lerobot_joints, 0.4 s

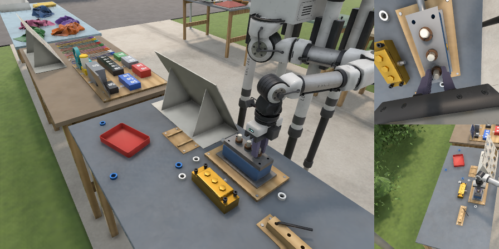R joints -110 92 91 132 90 88 68, 499 245 108, 0 0 -100, -100 1 0, 24. Torso joints 675. Base. Camera 1037 599 639, -48 -66 -58, -81 58 0
{"j1.pos": -109.6, "j2.pos": 91.6, "j3.pos": 91.4, "j4.pos": 132.2, "j5.pos": 89.8, "j6.pos": 87.8, "j7.pos": 67.9, "grip.pos": 22, "t1.pos": 674.9, "forward.pos": 0.0, "left.pos": 0.0, "turn_left.pos": 0.0}

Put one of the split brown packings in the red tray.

{"j1.pos": -108.8, "j2.pos": 94.3, "j3.pos": 86.0, "j4.pos": 131.1, "j5.pos": 84.2, "j6.pos": 90.1, "j7.pos": 68.0, "grip.pos": 15, "t1.pos": 674.9, "forward.pos": 0.0, "left.pos": 0.1, "turn_left.pos": 0.0}
